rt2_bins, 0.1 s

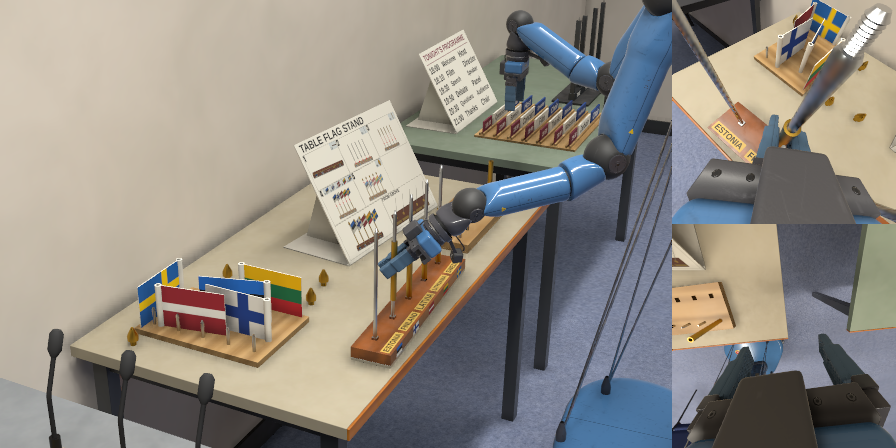R 519 -373 1033, 0 0 -100, 0 -100 0, 94. L 559 556 915, 69 38 -62, 49 -87 0, 17. Base. Camera -108 2367 1865, 36 -84 -40, -92 -39 -1

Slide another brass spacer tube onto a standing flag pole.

0 128 128 128 128 128 128 0 128 128 119 128 128 128 255 128 128 128
